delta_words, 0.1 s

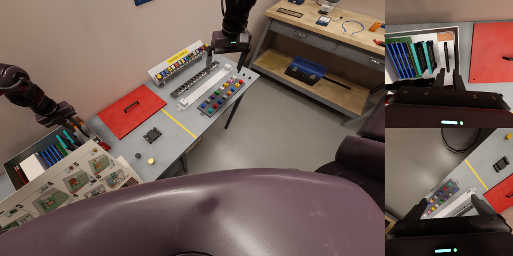R 120 326 440, 0 100 0, -99 0 -17, 110. L -549 536 310, 0 100 0, 77 0 64, 19. Base. Camera 666, 0 87 49, 100 0 0

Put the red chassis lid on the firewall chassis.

R away 1 L right 3 up 3 away 6 cw 17 open 6 B500500500
